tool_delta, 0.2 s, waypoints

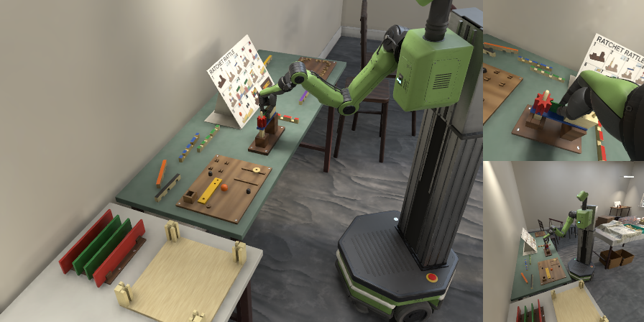R 55 996 1613, -15 98 -15, -86 -5 51, 0, tips 16 39 124, 17 54 126, 7 45 62, -10 43 55. Base. Camera 1131, -3 61 79, 100 5 0

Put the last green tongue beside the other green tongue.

R500500501t500496500i499504500m500500500r500500500 B500500500
